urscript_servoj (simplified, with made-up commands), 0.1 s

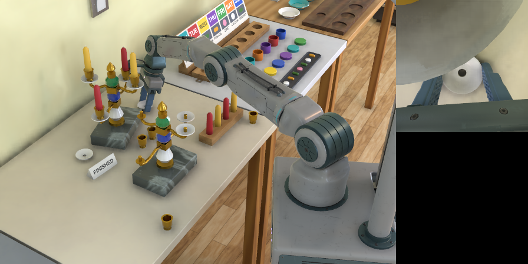R joints 45 79 -3 30 19 67 -80, 614 -494 17, 23 12 -97, 46 -89 0, 51. Torso joints 591. Base. Camera 233 1153 1153, 9 -79 -60, -99 -11 -1
servoj([0.7912, 1.3831, -0.0464, 0.5317, 0.3240, 1.1680, -1.3913])
rq_move(138)
set_torso([0.591])
set_base([0.000, 0.000, 0.0000])

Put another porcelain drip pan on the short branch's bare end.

servoj([0.7987, 1.2661, -0.0384, 0.7243, 0.3268, 1.0963, -1.4254])
rq_move(144)
set_base([0.000, 0.000, -0.0001])
